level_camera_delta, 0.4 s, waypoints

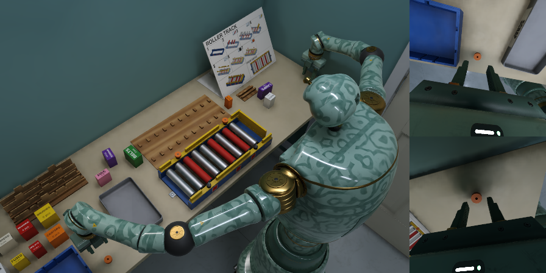R 548 1235 1375, -1 100 0, 68 0 -73, 42. L -338 1158 448, 1 100 1, 74 -1 67, 42. Base. Camera 2134, 1 79 62, 100 -1 0

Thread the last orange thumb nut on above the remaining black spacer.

R500534503500499500500 L500500500 B500500500
